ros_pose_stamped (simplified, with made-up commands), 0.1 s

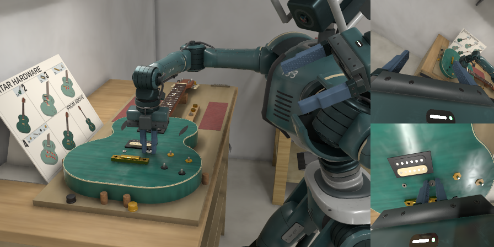R 467 -59 88, 0 0 -100, -99 11 0, 17. L 180 348 411, 89 -7 -46, 5 -97 24, 110. Base. Camera 357 994 616, 1 -92 -39, -100 -1 1
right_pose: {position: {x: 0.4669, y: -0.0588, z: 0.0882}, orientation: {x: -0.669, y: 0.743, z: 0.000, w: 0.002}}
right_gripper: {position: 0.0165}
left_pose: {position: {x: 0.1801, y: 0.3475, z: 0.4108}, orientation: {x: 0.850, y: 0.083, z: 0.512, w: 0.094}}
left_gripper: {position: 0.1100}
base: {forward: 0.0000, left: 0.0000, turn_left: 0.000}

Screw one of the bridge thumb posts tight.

right_pose: {position: {x: 0.4669, y: -0.0588, z: 0.0872}, orientation: {x: -0.725, y: 0.689, z: 0.000, w: 0.002}}
right_gripper: {position: 0.0315}
left_pose: {position: {x: 0.1801, y: 0.3476, z: 0.4111}, orientation: {x: 0.850, y: 0.083, z: 0.512, w: 0.094}}
base: {forward: -0.0001, left: -0.0001, turn_left: 0.000}
